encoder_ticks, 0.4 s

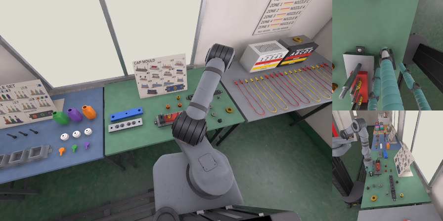R joints -18 53 57 128 4 -5 -2, 433 -109 47, -1 0 -100, -55 -83 0, 66. Torso joints 875. Base. Head -8 57. Camera 10 159 896, 54 -7 -84, -13 -99 0
1845,2647,2700,3501,2091,1987,2020,66,875,0,0,2048,1961,2695

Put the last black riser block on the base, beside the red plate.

1844,2651,2728,3487,2089,1970,2028,66,875,0,0,2048,1961,2695
